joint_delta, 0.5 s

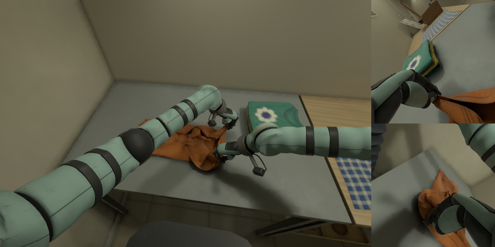R joints 73 54 -93 110 81 -32 6, 404 -77 42, 0 0 -100, 24 97 0, 0, tips 11 45 99, 17 33 99, 4 50 107. L joints 63 0 -34 44 76 -70 -20, 560 -97 43, 0 0 -100, -31 95 0, 0, tips 12 -47 99, 19 -45 105, 4 -41 104. Torso joints 274. Base. Head 8 46. Camera 121 10 596, 62 10 -78, 14 -99 -1

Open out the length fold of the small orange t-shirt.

R478495495482489517478500t507520486i499491494m500483491 L517487457437528561457500t505479485i497523487m500510494 B500500500 E500500
